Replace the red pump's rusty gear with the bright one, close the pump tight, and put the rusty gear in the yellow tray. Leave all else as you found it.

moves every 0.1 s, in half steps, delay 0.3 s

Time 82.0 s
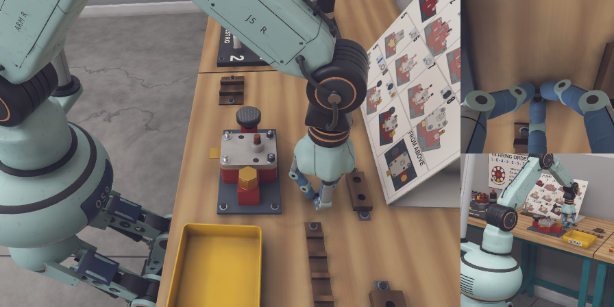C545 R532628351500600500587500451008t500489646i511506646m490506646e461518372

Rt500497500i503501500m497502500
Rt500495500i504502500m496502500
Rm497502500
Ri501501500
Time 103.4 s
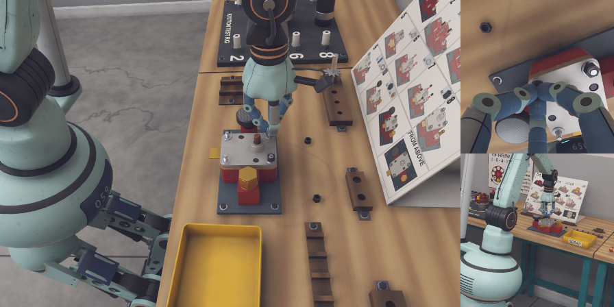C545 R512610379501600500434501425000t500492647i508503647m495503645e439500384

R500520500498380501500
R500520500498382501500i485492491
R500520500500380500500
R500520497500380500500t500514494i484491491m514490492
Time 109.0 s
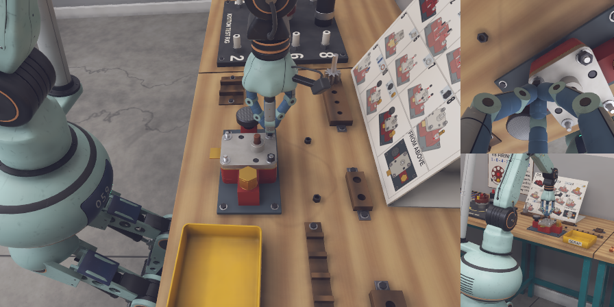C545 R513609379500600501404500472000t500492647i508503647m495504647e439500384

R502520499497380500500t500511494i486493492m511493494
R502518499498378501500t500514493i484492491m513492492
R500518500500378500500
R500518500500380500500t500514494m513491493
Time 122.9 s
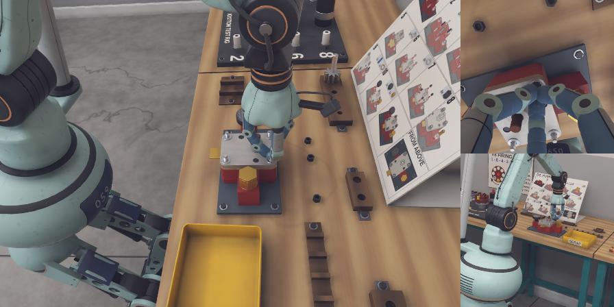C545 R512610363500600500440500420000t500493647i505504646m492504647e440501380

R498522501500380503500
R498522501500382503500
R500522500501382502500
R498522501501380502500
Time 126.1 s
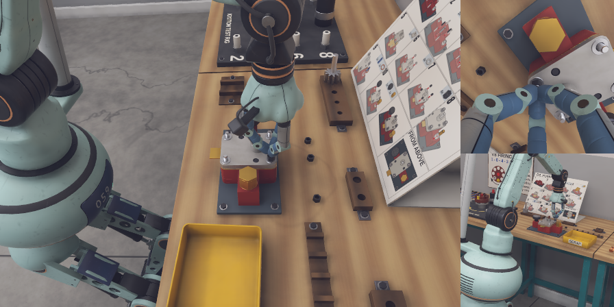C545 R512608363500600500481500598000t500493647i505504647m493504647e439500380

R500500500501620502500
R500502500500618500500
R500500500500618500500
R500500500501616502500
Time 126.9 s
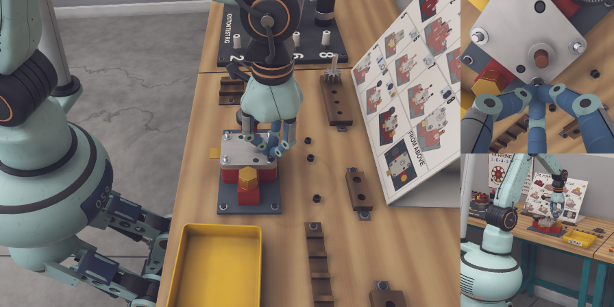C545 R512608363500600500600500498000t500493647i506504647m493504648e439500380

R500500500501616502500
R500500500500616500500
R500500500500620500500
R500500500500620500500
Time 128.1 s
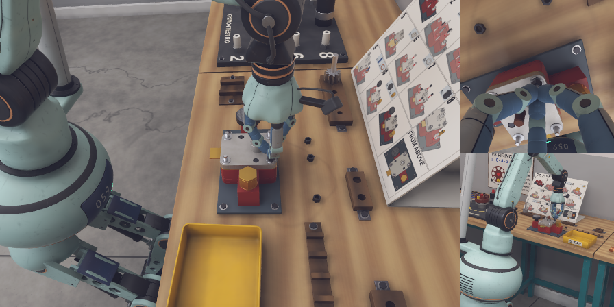C545 R512608363500600500404500470000t500493647i506504647m493504648e439500380

R500522500500390500500t500505496i494496497m508496495
R500522500500378500500t500508496i491494496m511494494
R500522500500378500500t500509495i490494495m512494493
R501520502498378501500t500510495i489493494m514494492
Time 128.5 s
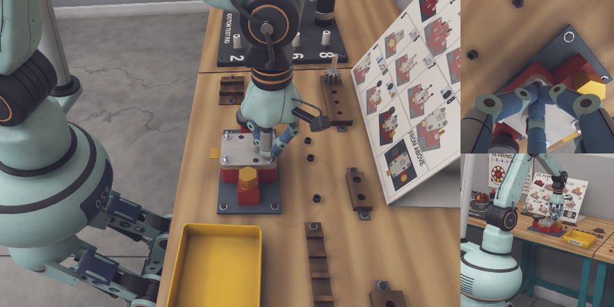C545 R512610363500600500416500446000t500493647i505504645m492503647e440501380

R500520503500378503500t500511495i488492494m515493492
R498520501501378502500t500512494i488492493m516492491
R500520500501380502500t500513494i487491492
R498520501500380500500m517492490
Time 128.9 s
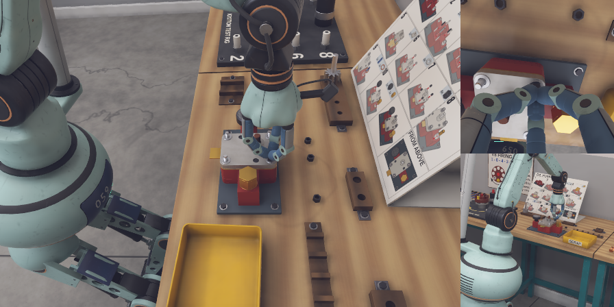C545 R512610363500600499479499402000t500494646i504504645m492503647e440501380

R498520501500378500500
R500520500501378502500
R500522500500380503500
R500522500498380501500
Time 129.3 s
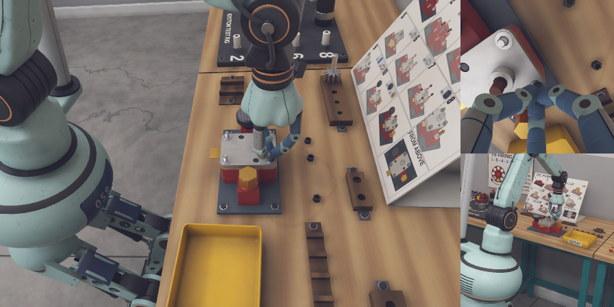C545 R512610363501600500564499423000t500494647i504504645m493504647e440501380

R500520500500378500500
R499520498501378502500
R499522498500378503500
R500520500498380501500
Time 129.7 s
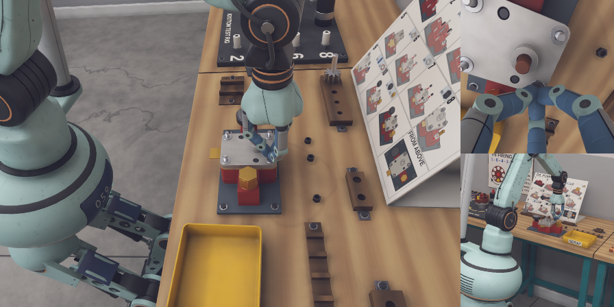C545 R512610363501600500599500513000t500494647i504504645m493504647e440501380

R500520500500378500500
R500520500500378500500
R500520500498380501500
R500520500498380501500
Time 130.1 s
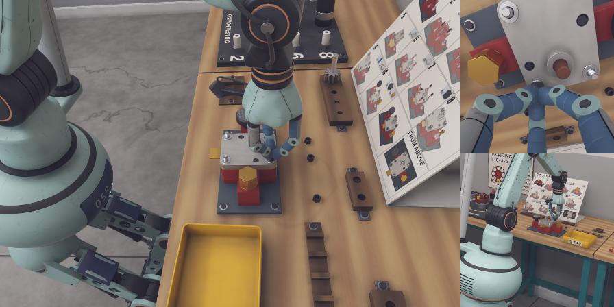C545 R512610363500600500561500579000t500494647i504505645m493504647e440501380

R500520500500378503500
R500520500500380503500
R500520500500380500500
R500518500500386500500
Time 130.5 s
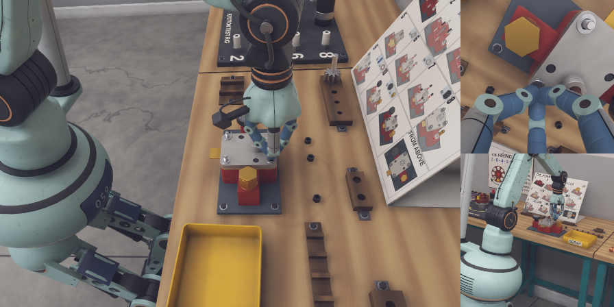C545 R512610363500600500475500597000t500494647i504505645m493504647e440501380

R500502500500428500500
R500486500
R499484498500494500500
Rt500511494i488491492m515492491
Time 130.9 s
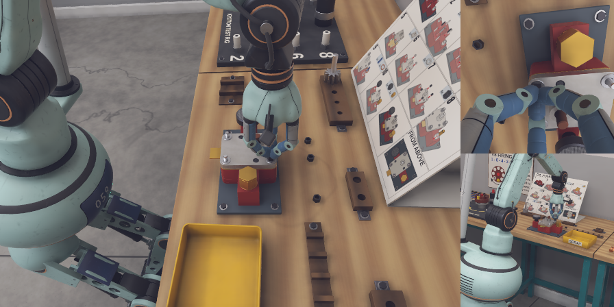C545 R512610363500600500412500548000t500494647i504504645m493504647e440501380

R500498500t500512493i486490491m516491490
hold
R500500500500508500500
R500500500500550500500
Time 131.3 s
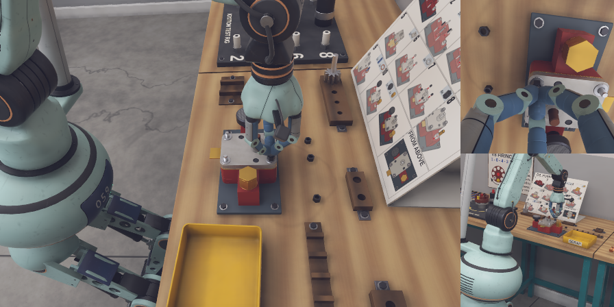C545 R512608363500600500410500543000t500494647i505505646m493504647e439500380

R500500500501594502500
R500500500501614502500t500506497i494495497m509496496
R500500500498618501500t500504498i496497498m506497497
R500500500498618501500t500504498i496497498m506497497
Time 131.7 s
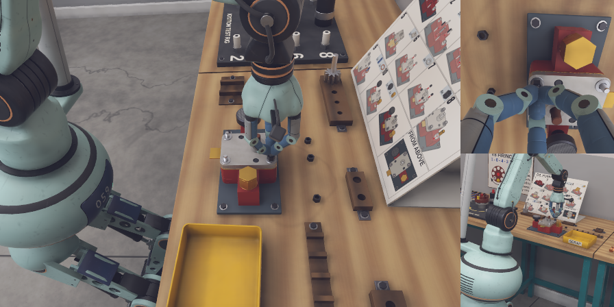C545 R512607363500600500424500565000t500494647i504504646m493503647e439500380

R500500500501620502500
R500500500501618502500
R500502500500616500500t500504497i496497497
R500502500500620500500
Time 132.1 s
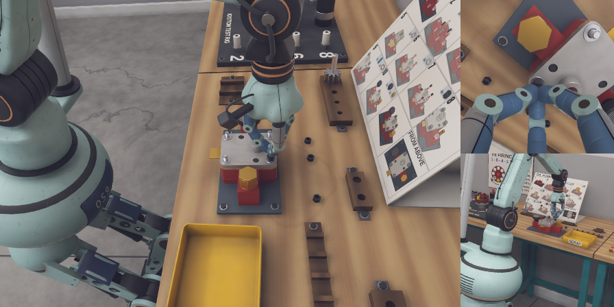C545 R512607363500600500503500600000t500493647i505505647m493504648e439500380

R500500500501620502500m506497496
R500500500501616502500
R500500500500618500500
R500500500500618500500
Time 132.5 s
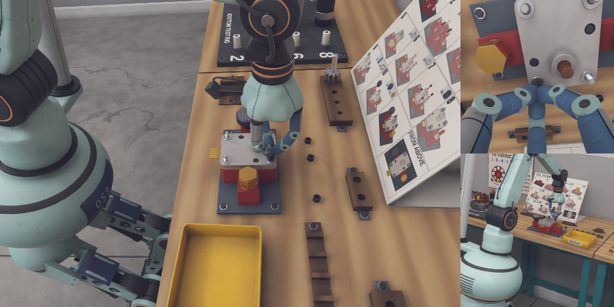C545 R512608363500600500580500560000t500493647i505504646m493504648e439500380

R500500500500618500500m505497497
R500500500501618502500
R500500500501618502500
R500500500500618500500
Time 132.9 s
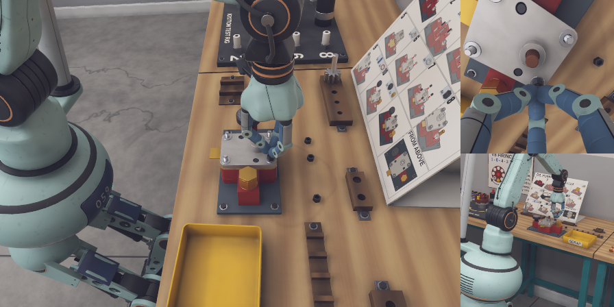C545 R512608363500600500597500475000t500493647i505504646m493503647e439500380

R500500500500620500500
R500500500500620500500t500504498
R500500500501618502500
R500500500501618502500
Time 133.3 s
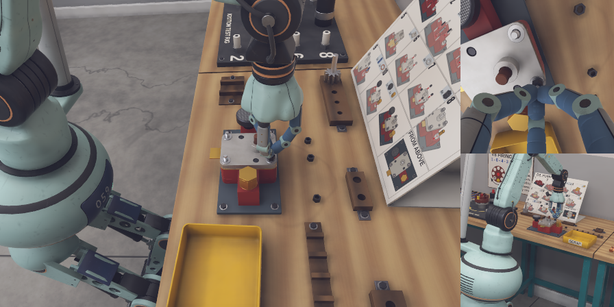C545 R512608363500600500540500408000t500493647i505504646m492503647e439500380

R500500500498616501500
R500500500498618501500
R500502500500618500500
R500508500500620500500
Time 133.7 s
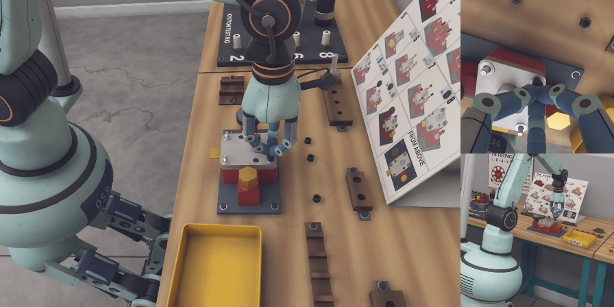C545 R512608363500600500454500411000t500493647i505504646m492503647e439500380

R500514500500600500500
R500520500500518500500
R500524500500430500500i497498498
R500522500500390500500
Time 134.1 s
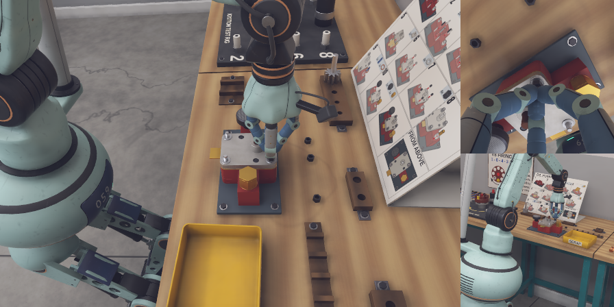C545 R512609363500600500401500487000t500493647i505504646m492503647e439501380

R502522499500382500500t500506497i495497497m507497497
R502520499500380500500t500510495i490493494m512495494
R502520499500378500500t500513493i487492492m515493492
R502520499500378500500i487491492
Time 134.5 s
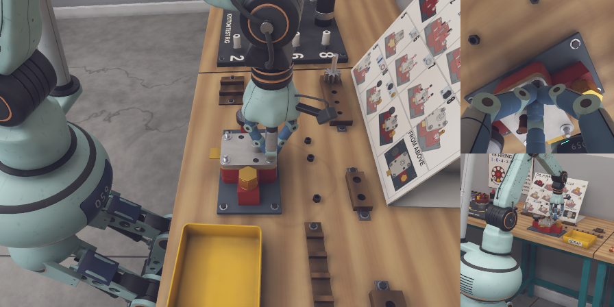C545 R512610363500600500423500436000t500493647i505504645m493502645e440501380

R500520500500378500500t500512494
R500520500500378500500
R500520500500378500500t500513494m516493492
R501520502500380500500
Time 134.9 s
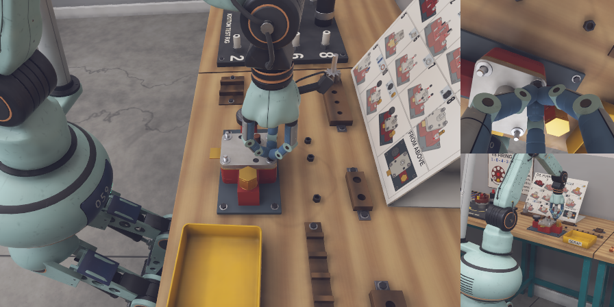C545 R512610363500600500501500400000t500493646i504504645m493502645e440501380

R501520502501378502500i487491492
R500520500501380502500m516493492
R500520500500380500500
R500520500498378501500
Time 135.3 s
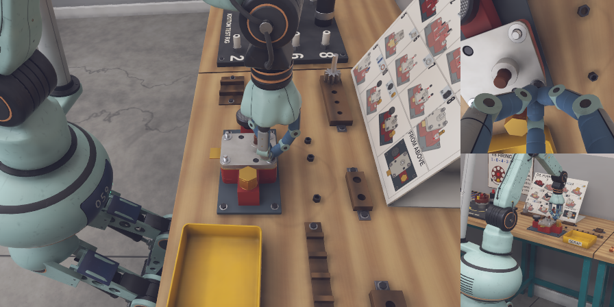C545 R512610363501600500580499439000t500494647i504504645m493502645e440501380

R498520501498376501500
R498520501501380502500
R498520501501380502500
R498520501500380503500
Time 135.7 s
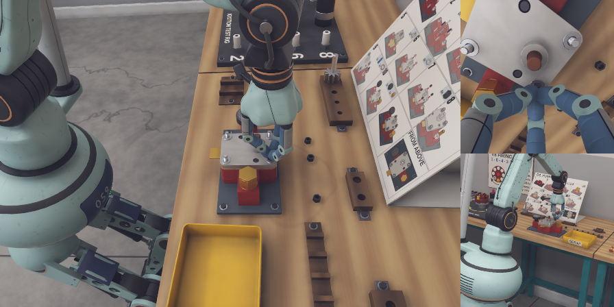C545 R512610363501600499597500524000t500494647i504504645m493502645e439501380

R498520501498378501500
R498520501498378501500
R497520500500380503500
R497520500500378503500
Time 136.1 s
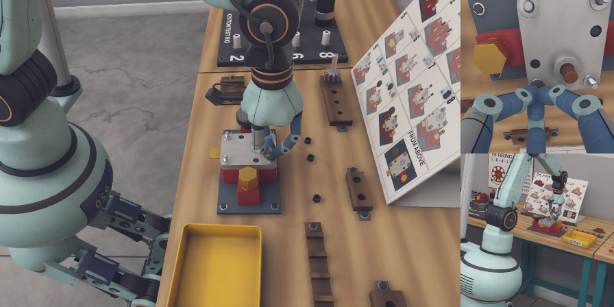C545 R512610363501600500542500591000t500494647i504504646m493502646e440501380

R497520500498378501500
R497520500498380501500
R499518498498388501500
R499502498500428503500
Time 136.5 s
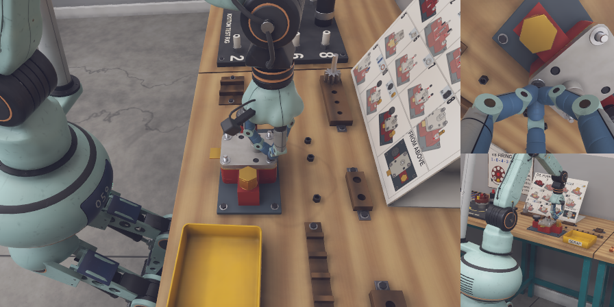C545 R512610363500600500454500589000t500494647i504504645m493502646e440501380

R499486498501474502500
R499484498
hold
hold
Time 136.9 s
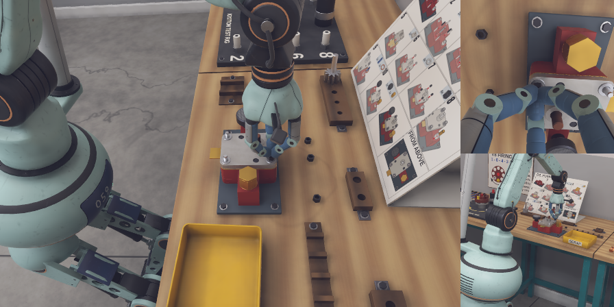C545 R512609363499600500410499544000t500494647i504504646m493502647e439501380

hold
R500500500498550501500
R500500500498600501500
R500500500500616500500t500510495i490492494m513494493
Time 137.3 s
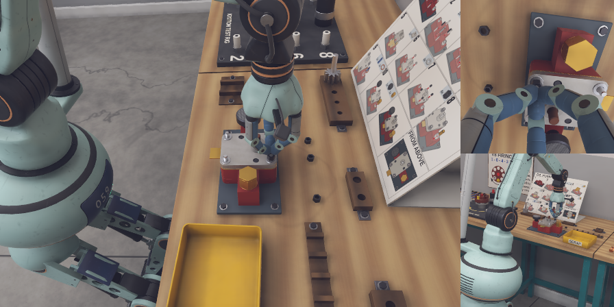C545 R512607363500600501410499543000t500494647i505504646m493502647e439500380

R500500500500618500500t500504498i497496498m506498498
R500500500501616502500
R500500500501620502500m506499497
R500500500500618500500
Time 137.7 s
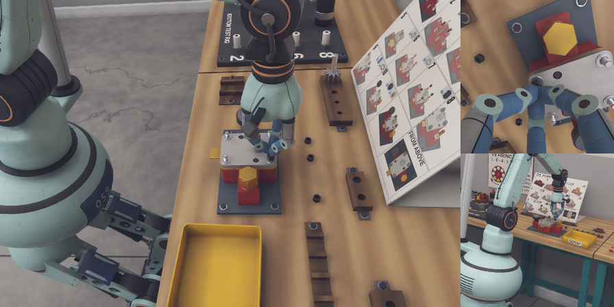C545 R512607363500600500469500595000t500493647i505504647m493503647e438500380

R500500500500618500500
R500500500501616502500
R500500500501618502500
R500500500500618500500
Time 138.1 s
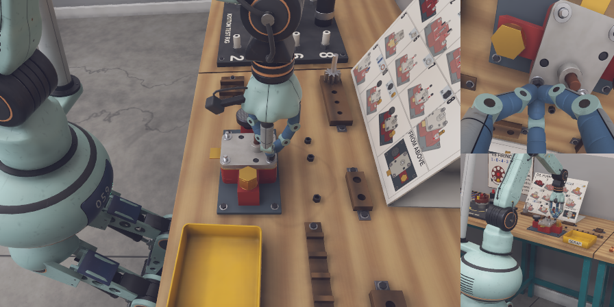C545 R512607363500600500546500589000t500493648i506504647m493503647e438500380

R500500500500618500500t500504497
R500500500501618502500
R500502500501618502500
R500502500500618500500m505499497
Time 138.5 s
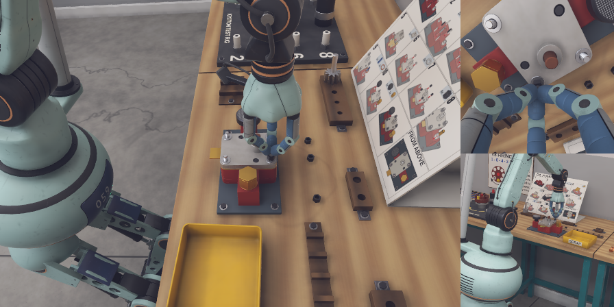C545 R512607363500600500598500519000t500493648i506504647m493503647e438500380

R500500500500620500500
R500498500501616502500
R500500500501616502500
R500502500500616500500
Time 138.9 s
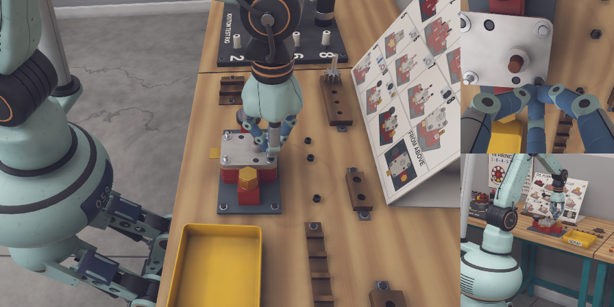C545 R512607363500600500576500435000t500492647i505504647m493503647e438500380

R500500500500620500500i497496498
R500500500500618500500
R500500500501620502500
R500500500501616502500
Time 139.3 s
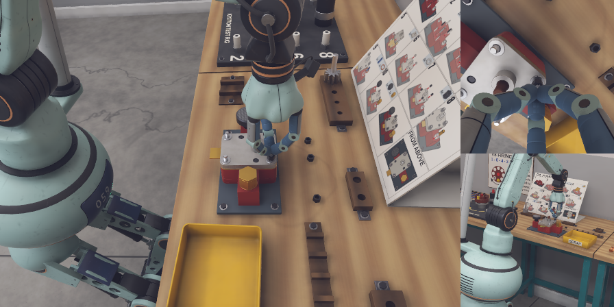C545 R512607363500600500497500400000t500492647i505504647m493503647e438500380

R500500500498616501500
R500506500498618501500
R500514500500602500500
R500522500500518500500
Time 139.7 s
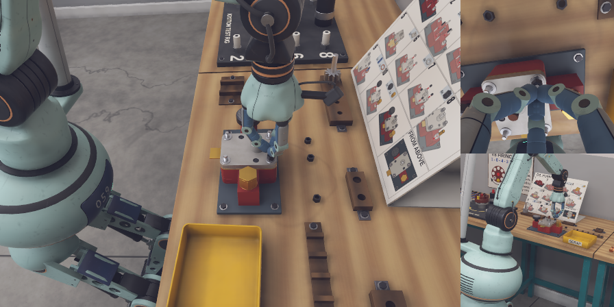C545 R512607363500600500420500440000t500492647i506504647m493503646e439500380

R500524500500430500500
R500522500500390500500i497497498
R503520500500380500500t500507497i495496497m508498497
R501520502500380500500t500511495i490493494m513495494
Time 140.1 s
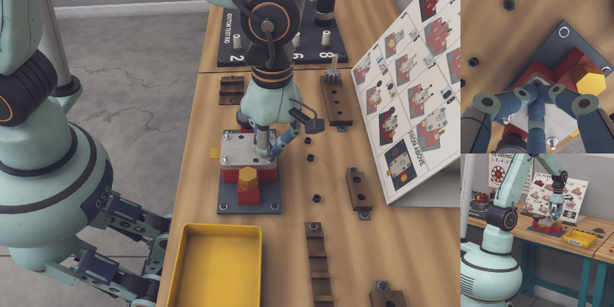C545 R512609363500600500403500475000t500492647i505504646m493502646e440501380

R500520500500380500500t500513493i487491492m515494492
R500520500500378500500
R500520500500380500500m515493492
R500520500501378502500t500512494
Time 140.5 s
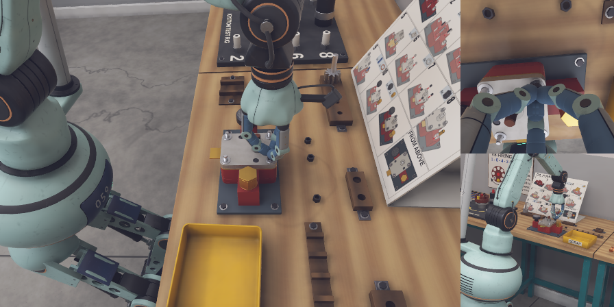C545 R512610363500600500458500409000t500493647i505504645m493502645e440501380

R500520500500378503500t500513494i487491492m516493492
R500520500500378500500
R500520500500378500500
R500520500501380502500
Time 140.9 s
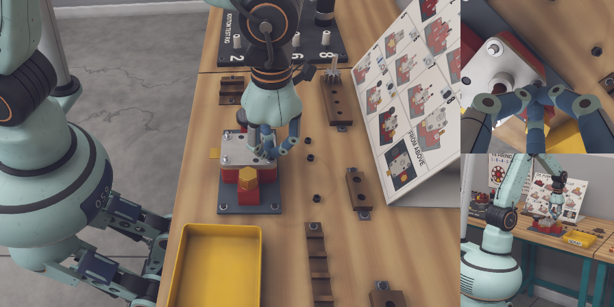C545 R512610363500600500545500411000t500493646i504504645m493502645e440501380

R500520500500382503500
R500520500498382501500
R498520501500378500500
R498520501501378502500
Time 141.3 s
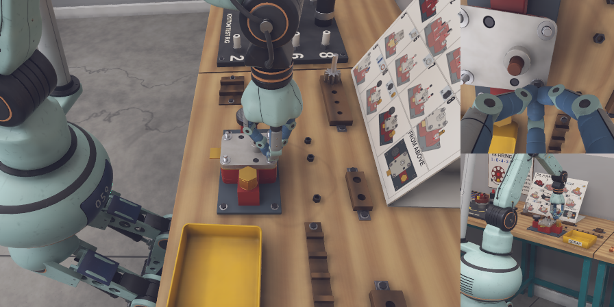C545 R512609363500600500600500490000t500494647i504504645m493502645e440501380

R498520501500378503500
R498520501498378501500
R498520501500380500500
R498520501500378503500
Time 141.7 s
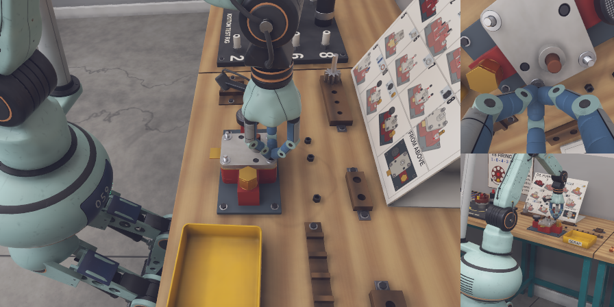C545 R512609363500600500577500564000t500494647i504504646m493502645e440501380

R499520498500380503500
R499520498500380503500
R497520500498378501500
R497520500500378500500
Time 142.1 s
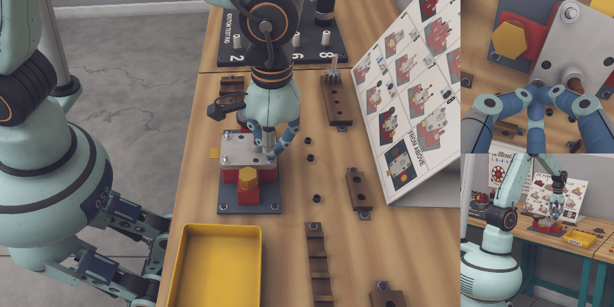C545 R512609363500600500487500599000t500494647i504504646m493502646e440501380

R499518498500388500500
R499502498498430501500
R499486498498472501500
R500484500
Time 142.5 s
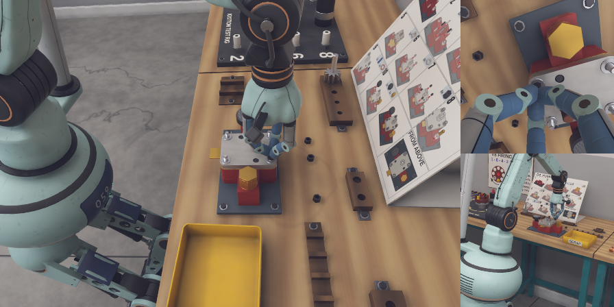C545 R512609363501600501421500561000t500494647i504504645m493502646e440501380

R500490500
hold
R500500500
R500500500500508500500
